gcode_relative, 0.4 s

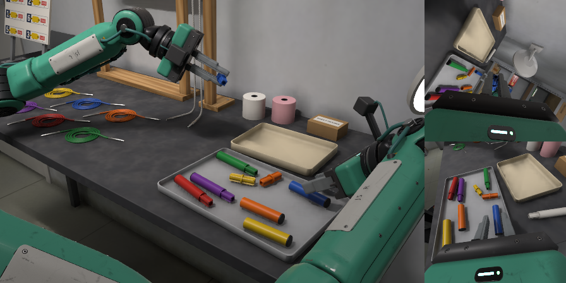R 644 -449 45, 14 78 -62, 99 -17 1, 29. L 702 -192 174, 35 -82 -45, 35 -33 88, 12. Camera 52 -691 435, 70 56 -45, 62 -78 -1

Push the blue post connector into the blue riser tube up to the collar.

T1 G91 G1 X0.6 Y0.0 Z-20.8 A0.2 B0.1 C-0.3 S28.8
T2 G91 G1 X0.0 Y0.1 Z0.0 A0.0 B0.0 C0.0 S0.0
